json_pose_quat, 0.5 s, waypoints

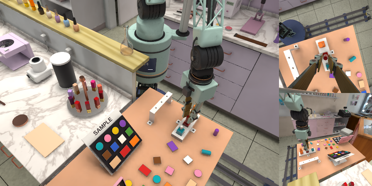R 611 252 85, 0 0 -100, 81 58 0, 27. Base. Camera 1231 106 854, -68 -9 -72, -15 99 1
{"arm": {"position": [0.611, 0.252, 0.085], "rotation": [0.002, -0.457, -0.889, 0.000], "gripper": 0.027}, "base": [0.000, 0.000, 0.000]}

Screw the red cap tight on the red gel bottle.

{"arm": {"position": [0.611, 0.252, 0.084], "gripper": 0.015}}
